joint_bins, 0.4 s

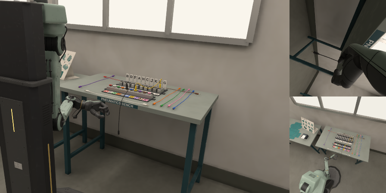R joints -22 -11 106 -76 -85 7, 444 -119 765, -16 -93 -31, 98 -19 4, 14, tips 22 33 129, 23 80 130, 8 53 89, -13 48 80. Torso joints 550. Base. Camera -867 -839 1400, 90 31 -31, 35 -94 7

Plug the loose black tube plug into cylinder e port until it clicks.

150 148 69 126 156 165 32 128 128 128 128 128 128 128 128 128 128 128 128 128 128 128 128
